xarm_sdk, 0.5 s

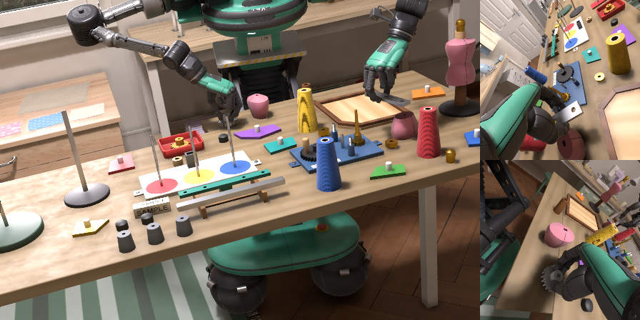R 313 -134 32, 0 0 -100, 9 100 0, 15, tips 15 32 124, 24 62 125, 6 61 125, -10 40 63, -21 39 57. L 559 238 107, 0 0 -100, -50 86 0, 20, tips 15 -28 124, 23 -63 125, 7 -64 125, -10 -43 56, -22 -41 51. Camera 2001 -187 671, -91 4 -42, 11 98 -14
right.set_servo_cartesian([313.0, -133.8, 32.1, -180.0, -0.2, 174.6])
right.set_gripper_position(129)
right.move_thumb(15.4, 32.0, 124.1)
right.move_index(24.0, 61.8, 125.4)
right.move_middle(6.4, 61.2, 125.1)
right.move_ring(-9.9, 40.0, 62.9)
right.move_little(-21.1, 39.0, 56.6)
left.set_servo_cartesian([558.6, 238.0, 107.5, -179.9, -0.3, -149.8])
left.set_gripper_position(179)
left.move_thumb(14.5, -28.1, 123.7)
left.move_index(23.0, -63.1, 125.2)
left.move_middle(6.7, -63.7, 125.0)
left.move_ring(-10.2, -43.1, 56.0)
left.move_little(-21.8, -41.4, 50.7)

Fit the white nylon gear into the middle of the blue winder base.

right.set_servo_cartesian([312.8, -134.3, 56.1, -180.0, -0.2, 174.7])
right.set_gripper_position(2)
right.move_thumb(16.0, 38.8, 122.5)
right.move_index(22.9, 57.8, 123.3)
right.move_middle(6.4, 56.2, 123.1)
right.move_ring(-9.8, 41.0, 58.0)
right.move_little(-20.8, 39.8, 52.7)
left.set_servo_cartesian([558.5, 238.0, 107.8, -179.9, -0.3, -149.8])
left.set_gripper_position(50)
left.move_thumb(18.5, -55.1, 113.8)
left.move_index(21.2, -49.1, 120.2)
left.move_middle(5.9, -51.6, 120.0)
left.move_ring(-10.6, -42.6, 55.7)
left.move_little(-21.4, -41.3, 50.7)
